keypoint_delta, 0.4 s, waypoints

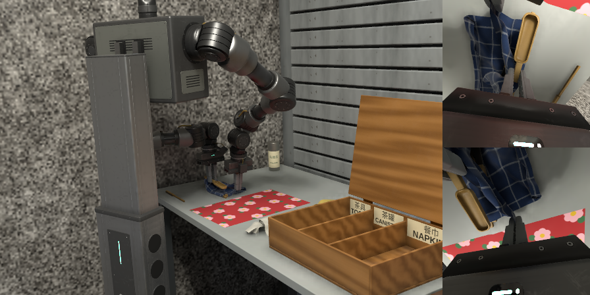R 35 602 2046, -6 99 12, 88 0 48, 2. L -70 580 2105, 3 100 -2, -84 1 -54, 12. Base. Camera 639, -1 21 98, 100 6 0

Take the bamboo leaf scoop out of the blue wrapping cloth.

R505494497481500489519500510 L500500500508500505492500495 B500500500
